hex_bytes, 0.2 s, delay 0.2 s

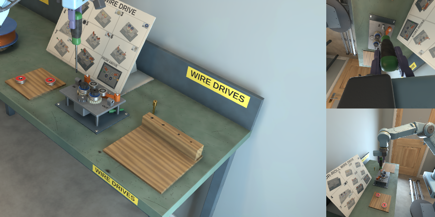R -204 438 974, 1 100 -1, 25 1 97, 29. Base. Camera 707, 8 59 81, 99 -14 0

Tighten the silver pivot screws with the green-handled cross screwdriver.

78282D84A8057FF6BDFC8800800800
